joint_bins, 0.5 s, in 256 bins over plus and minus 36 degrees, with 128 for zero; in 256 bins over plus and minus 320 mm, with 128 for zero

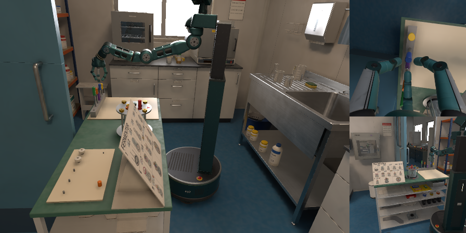R joints -16 64 44 -17 -68 -154, 724 157 187, 6 2 -100, -99 14 -6, 32, tips 0 -24 152, 21 12 153, -21 12 152. Torso joints 646. Base. Camera -42 1621 655, 12 -90 -43, -99 -16 5

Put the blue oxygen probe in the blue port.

128 123 122 126 138 132 56 128 128 128 128 128 128 128 128 128 128 128 128 128
